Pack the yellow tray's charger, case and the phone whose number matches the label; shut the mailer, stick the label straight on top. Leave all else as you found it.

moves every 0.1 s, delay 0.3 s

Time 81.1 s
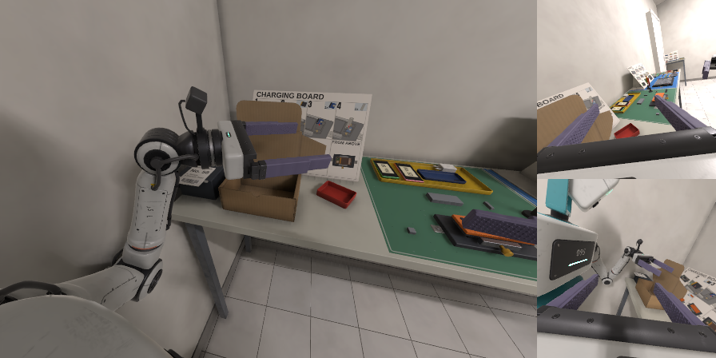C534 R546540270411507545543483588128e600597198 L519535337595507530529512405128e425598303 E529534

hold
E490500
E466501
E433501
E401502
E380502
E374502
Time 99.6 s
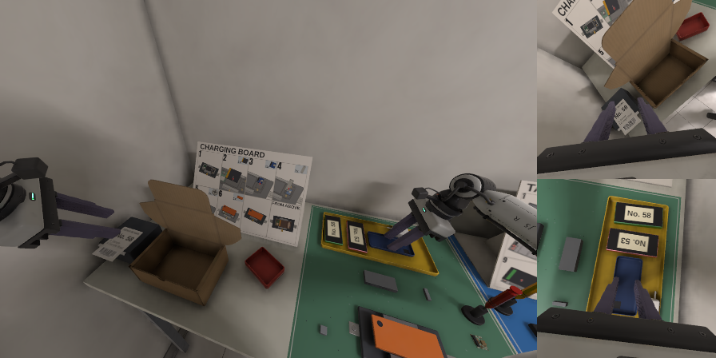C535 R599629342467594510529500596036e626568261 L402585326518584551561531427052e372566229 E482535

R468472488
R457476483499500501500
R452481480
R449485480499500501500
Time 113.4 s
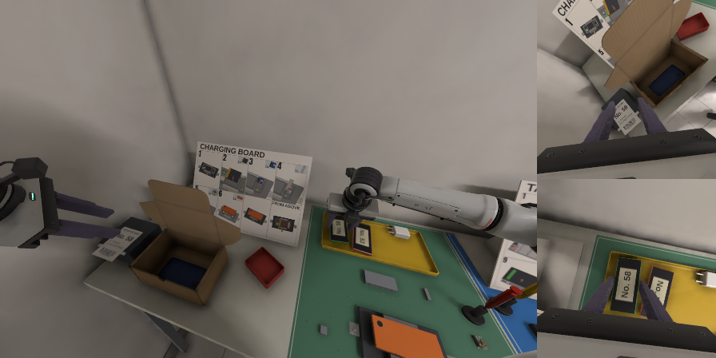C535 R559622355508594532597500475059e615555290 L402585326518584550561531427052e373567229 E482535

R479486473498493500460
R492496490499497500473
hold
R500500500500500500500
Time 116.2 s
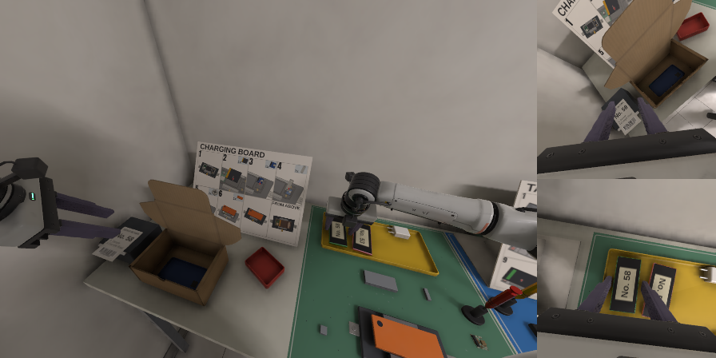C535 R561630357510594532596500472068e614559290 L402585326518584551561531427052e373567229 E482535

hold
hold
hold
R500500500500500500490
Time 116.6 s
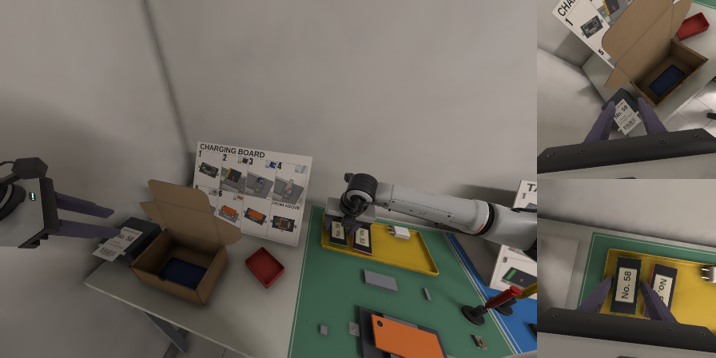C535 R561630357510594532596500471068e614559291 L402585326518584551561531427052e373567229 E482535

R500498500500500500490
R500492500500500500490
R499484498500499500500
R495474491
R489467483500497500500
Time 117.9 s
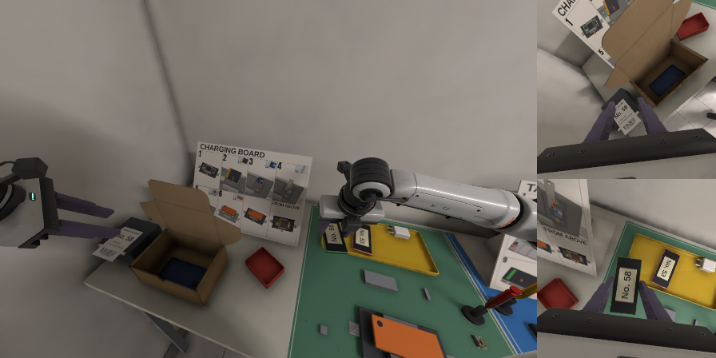C535 R541608333502595532600499496058e612555294 L402585326518584550561531427052e373567229 E482535

R449498470498476501500
R449498471499476502500
R450496471500476502500
R450493470500477501500e457494522
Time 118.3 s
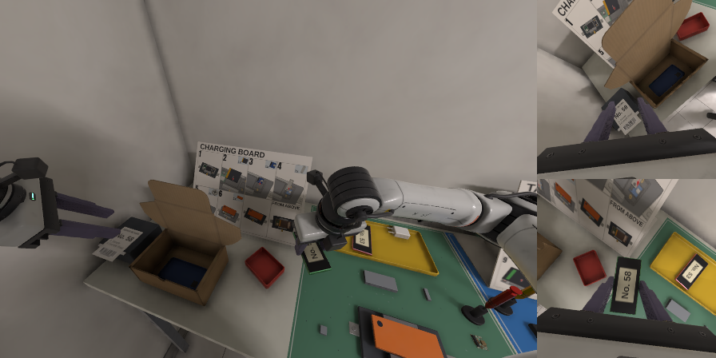C535 R520606319493596529596499528058e598559305 L402585326518585550561531427052e373567229 E482535

R449491473500479501500e454487521
R448491478500480501500e451492516
R446492485500481501500e450497511
R445492494500483502500e454495507
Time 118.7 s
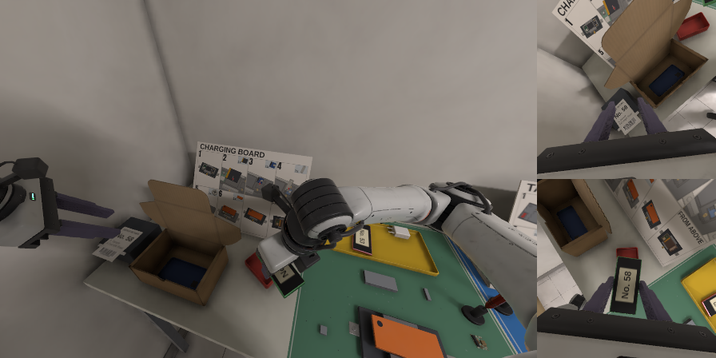C535 R498603306482595525581500558058e578558314 L402585326518585550561531427052e373567229 E482535

R444493504501486502500
R445495511501488502500
R446498517501489502500
R448501521501491502500
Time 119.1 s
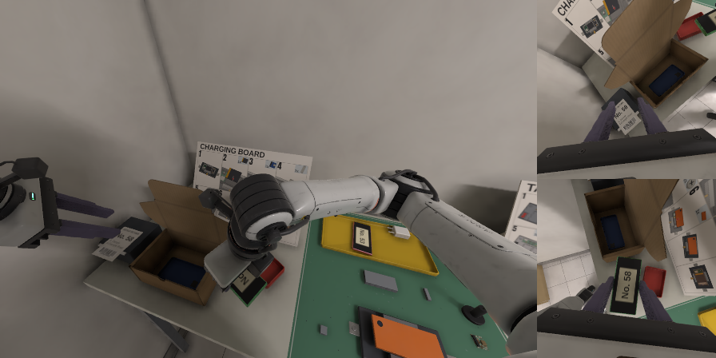C535 R474600303476595519564500577058e557556318 L402585326518585550561531427052e373567229 E482535

R450504524501493502500
R454507525501495501500
R465512522
R476515517
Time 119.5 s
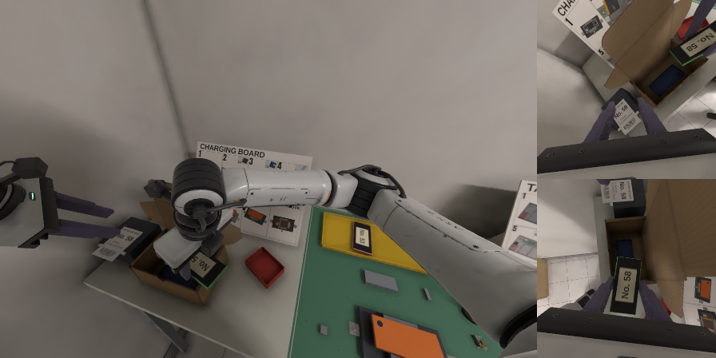C535 R451601311473595516552501586058e541554317 L402585326518585550561531427052e373567229 E482535

R487512510501500502500
R495507505
hold
hold
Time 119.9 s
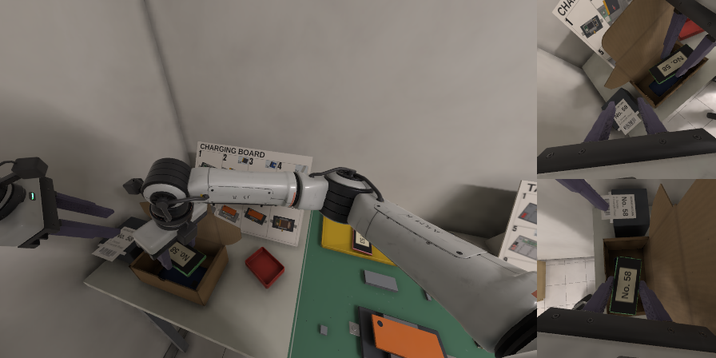C535 R440606318472595516549500587058e532555314 L402585326518585550561531427052e373567229 E482535

hold
R500503500
R497516502
R494530504
R493535505
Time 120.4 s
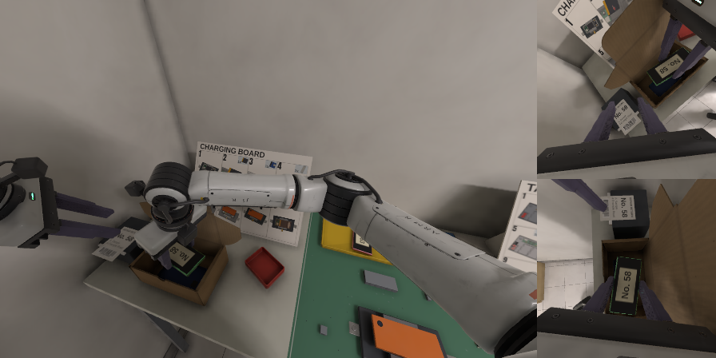C535 R439607319471594516550500587058e533556314 L402585326518584551561531427052e373567229 E482535

R494533505
R496525503
R498518501
R499511501
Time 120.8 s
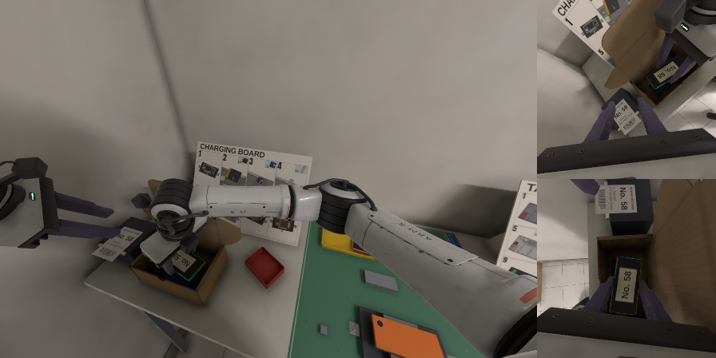C535 R437619320472595516550500587058e531562312 L402585325518585550561531427052e373567229 E482535

R500509500501500500510
R500504500501500500509
hold
hold
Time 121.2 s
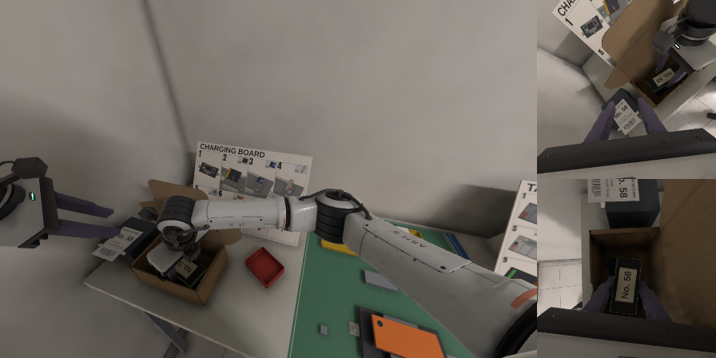C535 R436627321471594516550500587058e531565311 L402585326518584551561531427052e373567229 E482535

R500499500
R500492500
R501483499
R505472497
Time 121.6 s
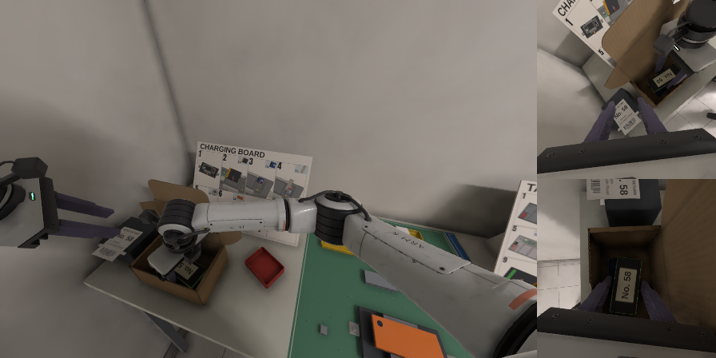C535 R436628321471594517550499587067e530565311 L402585326518584551561531427052e373567229 E482535

R510465493
R515460483
R521462474
R527471466500499500500
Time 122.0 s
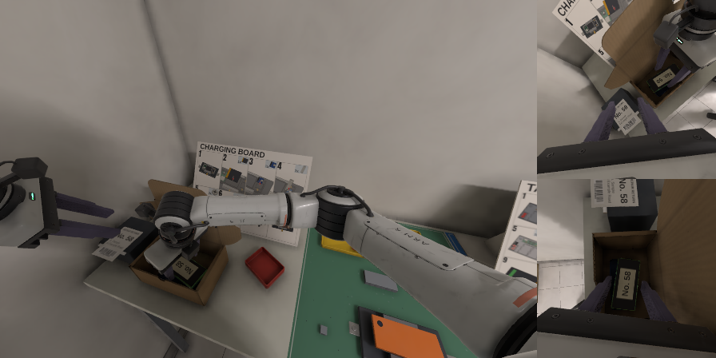C535 R438618320471594517550499587067e532560313 L402585326518584551561531427052e373567229 E482535

R533483462500498500500
R540495463499498499500
R545503469499498499500
R550507482499497499500
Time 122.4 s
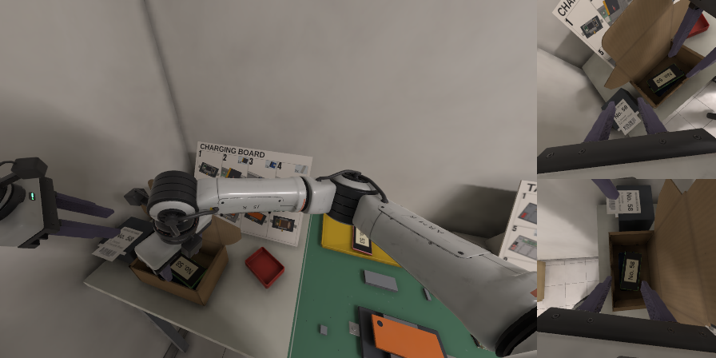C535 R447604308470594518549499587067e540556316 L402585326518584551561531427052e373567229 E482535

R554508496500497499500
R554507508
R553505518499498499500
R551503525499498499500
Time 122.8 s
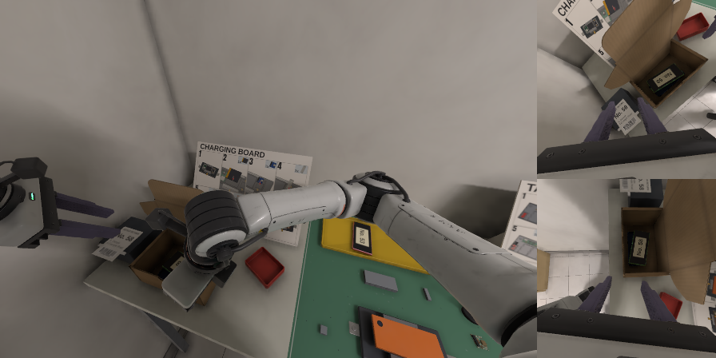C535 R467604298469594517545499589067e557558318 L402585326518584551561531427052e373567229 E482535

R549502528500498500489
R547501530500498500500
R546501531500498499500
R545500532500498499500
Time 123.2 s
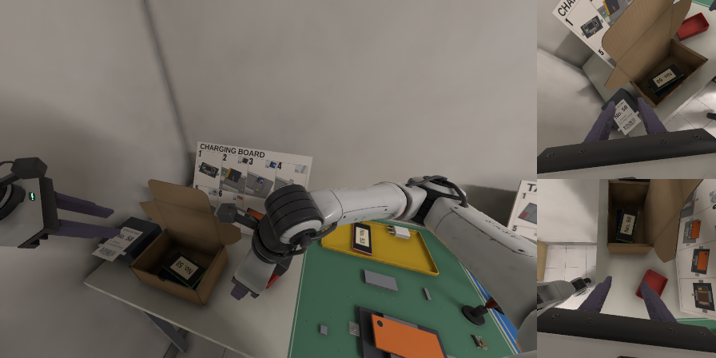C535 R490606306469594516543499590067e586558312 L402585326518584551561531427052e373567229 E482535

R546500531500498500500
R549501527500498500500
R551502522501498500500
R552503516501498500500
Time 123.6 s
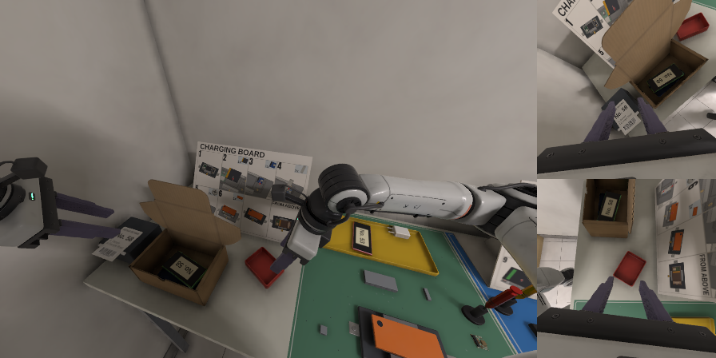C535 R510606319468594514540499592056e608553299 L402585326518584551561531427052e373567229 E482535

R554503511500498500500
R555504508500498500500
R555504509
R555504511500499499500
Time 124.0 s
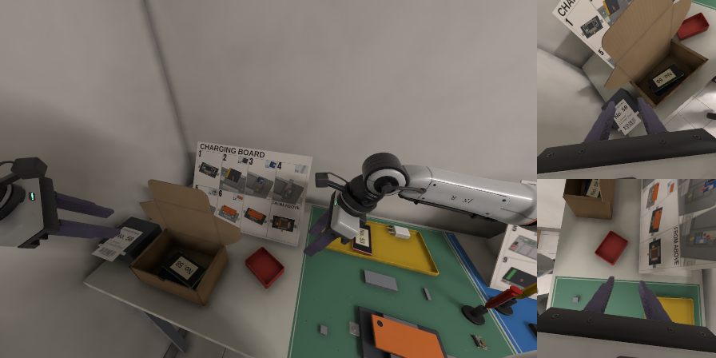C535 R532607328467593514537499593056e623546282 L402585326518584551561531427052e373567229 E482535

R554503513
R554504514499499500500
R554504515
R554504516
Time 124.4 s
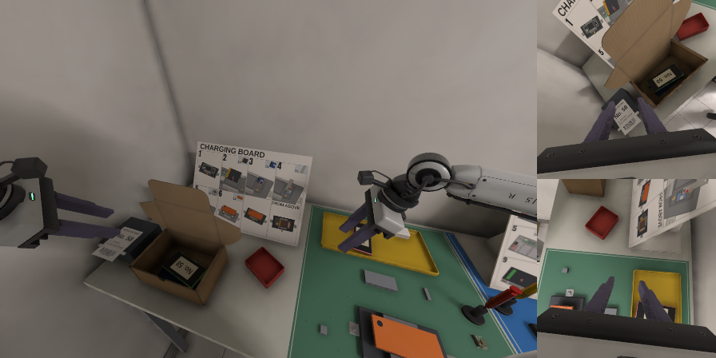C535 R557609332467593513535499594056e630539267 L402585326518584551561531427052e373567229 E482535

R553504517500499499500
R553505517
R553506517
R553506518
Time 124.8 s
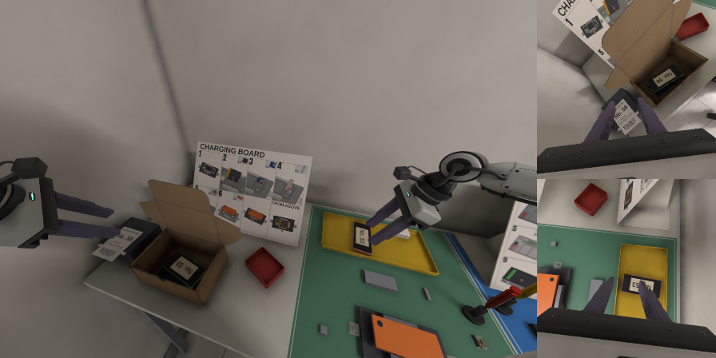C535 R580610339466593512534500594056e631536262 L402585326518584551561531427052e373567229 E482535

R550507518501499499500
R545509517
R537510514
R524509510
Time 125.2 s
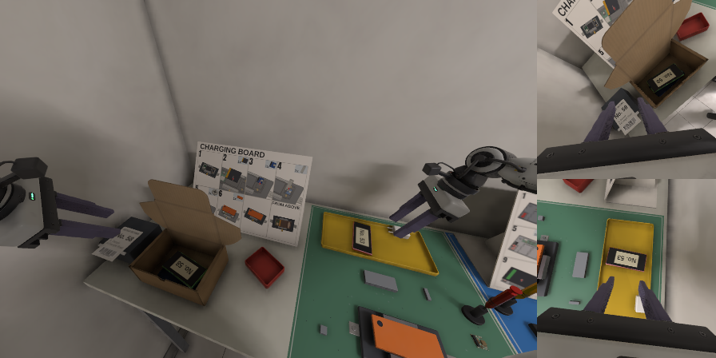C535 R603612346466593512533500594056e631538265 L402585326518584551561531427052e373567229 E482535

R512508506500500499500
R504505503
hold
hold
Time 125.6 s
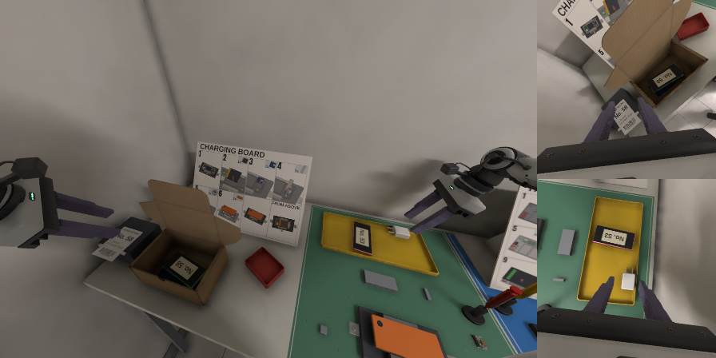C535 R617616351466593512533500595056e629541270 L402585326518584551561531427052e373567229 E482535

hold
R498507501500499500500
R496513502500498500500
R495515502500498500500
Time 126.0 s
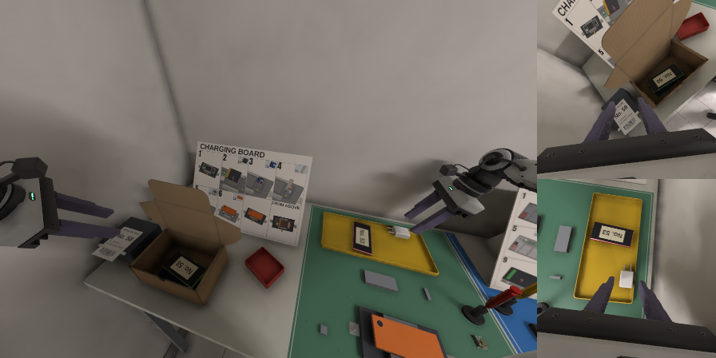C535 R617617352467594512533500595056e629541270 L402585326518584551561531427052e373567229 E482535

R496513502
R496511502
R497509501500499500500
R497508501
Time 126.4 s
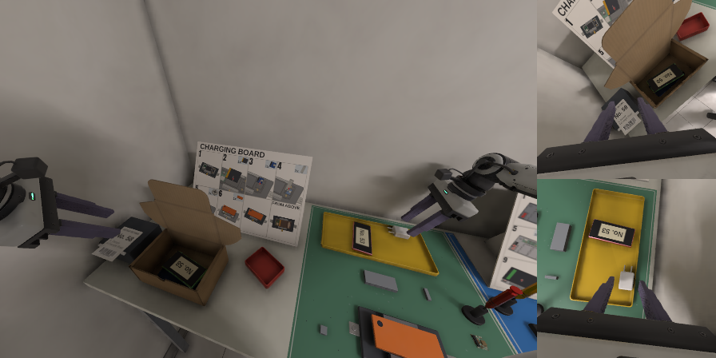C535 R616622352467594511530500595056e628543272 L402585326518584551561531427052e373567229 E482535

R497507501
R498505501
hold
hold
